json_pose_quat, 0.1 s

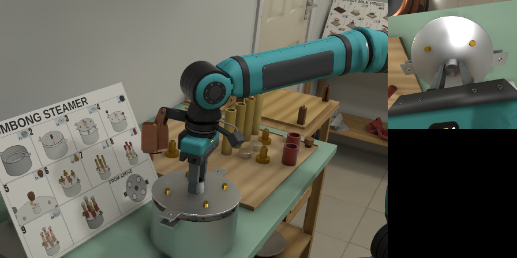R 459 540 956, 0 0 -100, -15 99 0, 31. Camera -23 1442 1514, 45 -81 -39, -86 -51 7
{"arm": {"position": [0.459, 0.540, 0.956], "rotation": [0.002, -0.077, 0.997, -0.001], "gripper": 0.031}}

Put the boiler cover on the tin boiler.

{"arm": {"position": [0.458, 0.540, 0.953], "gripper": 0.021}}
